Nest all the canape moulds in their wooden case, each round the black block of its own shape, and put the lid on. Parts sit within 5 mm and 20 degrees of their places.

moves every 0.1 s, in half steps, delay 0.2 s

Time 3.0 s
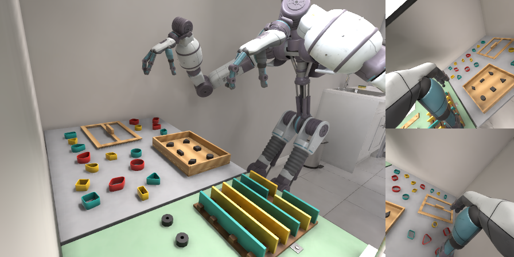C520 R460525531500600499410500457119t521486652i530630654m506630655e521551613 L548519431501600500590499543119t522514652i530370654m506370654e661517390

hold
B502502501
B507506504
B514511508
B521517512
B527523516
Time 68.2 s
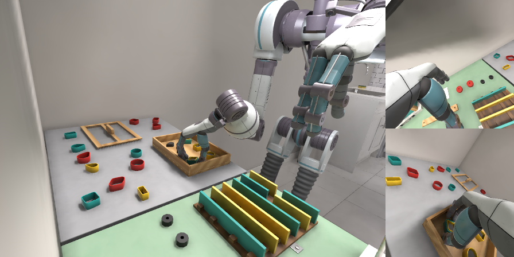C520 R506593431499600500410499544043t521526653i534590654m509590655e583586510 L558519338501600500577499563119t522514652i530370654m506370654e684505332

R488452504500494500500t501497500i500504500m500504500
R469444509500482500500t501495500i500505500m500505500e450496506
R444452517500472500500e435496524
R421472524500466498500e431494539
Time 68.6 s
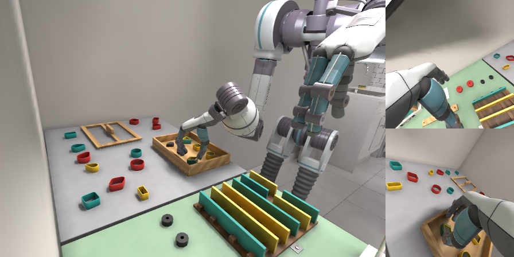C520 R504584431499600500408499538049t521524653i534593654m509593655e578585510 L559519338500600500577499563119t522514652i530370654m506370654e684505332

R407488528500464498500t500499500e433492549
R404496531500464500500e436490556
R405500529498464500500e438488558
R405500529498464500500
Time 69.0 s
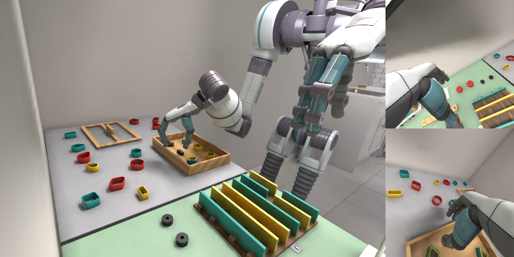C520 R485580437500600501401499513053t522521653i534595654m509595655e563583519 L558519338501600500577499563119t522514652i530370654m506370654e684505332

R405500529498462500500
R403502529498462500500
R408510530498464500500
R411520528498466500500
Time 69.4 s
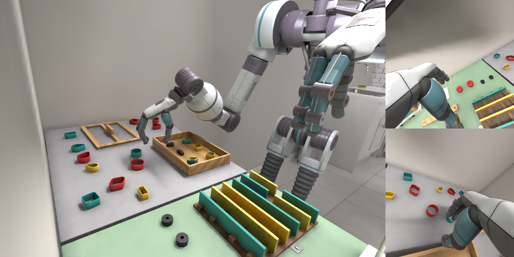C520 R465580442500600501401500485053t522521653i534595654m509595655e549579530 L558519338500600500577500563119t522514652i530370654m506370654e684506332

R432530520498472500500
R461538512498482502500
R487536506498490502500
R498520500
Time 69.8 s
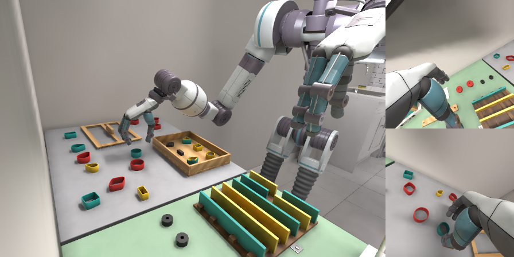C520 R451585447500600501406500466053t522521653i534595654m509595655e542575538 L558519338501600500577499563119t522514652i530370654m506370654e684506332

hold
hold
hold
hold
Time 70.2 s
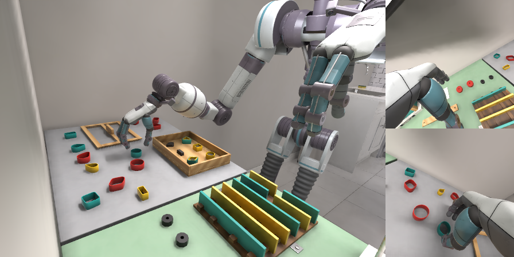C520 R450588447499600500407499464053t522521653i534595654m509595655e542575540 L558519338501600500577499563119t522514652i530370654m506370654e684506332

hold
R500516500500500498500
R500532500t500502500i500499500m500498500
R502536500t500505500i500495500m500495500
R500530498i500492500m500495500
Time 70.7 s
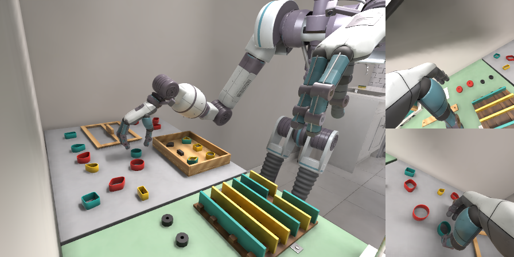C520 R450590447500600500407500464053t522521653i534595654m509595655e544576540 L558519338501600500577499563119t522514652i530370654m506370654e684506332

R500520500t500504500i500496500m500495500e503498508
R500512500t500504500i500496500m500495500
Ri500497500m500496500
R500504500t500504500
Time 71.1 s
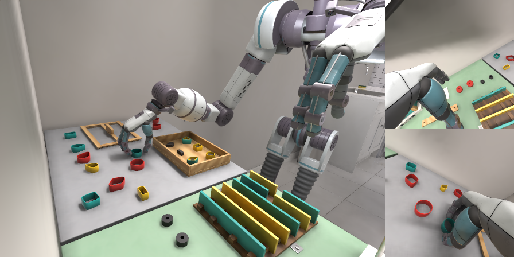C520 R451596446500600500407500464043t522525653i534588654m509590655e545576540 L558519338501600500577499563119t522514652i530370654m506370654e684506332

Rt499500500i500501500
Rt500504499i499500500m500498499
Rt500507499i499498500m500496499
Rt501509498i499496499
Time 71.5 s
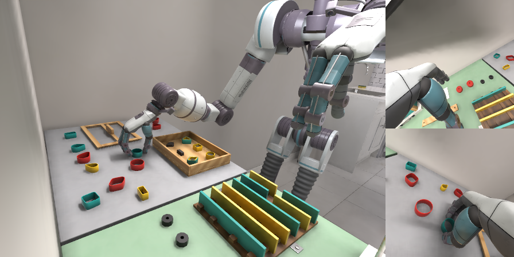C520 R450596446500600500407500464039t521527653i534587654m509586655e545576541 L558519338501600500577499563119t522514652i530370654m506370654e684505332

R500496500i500495499m499494498
R500476500t500509498
R504452501500496500500t500508499
R522434501500484500500m500495499
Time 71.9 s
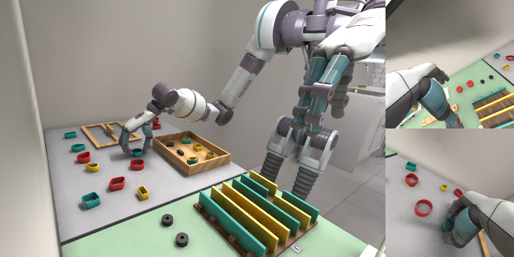C520 R450594447500600500407500464036t522529653i534586654m509586654e544576541 L558519338501600500577499563119t522514652i530370654m506370654e684505332

R546430499500470500500
R573448499500464500500
R591472498500462498500
R601490499500462498500
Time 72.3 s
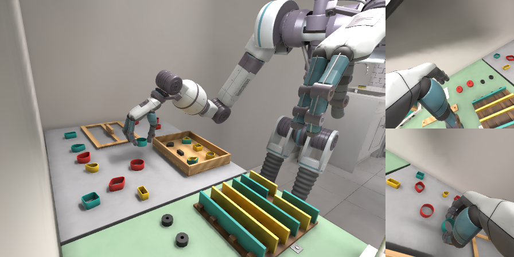C520 R459581446499600500415499448036t522529653i534585654m509586655e542574546 L558519338501600500577499563119t522514652i530370654m506370654e684505332

R601496499500462498500
R603502498500462498500
R603502496500460498500
R603502498500460498500
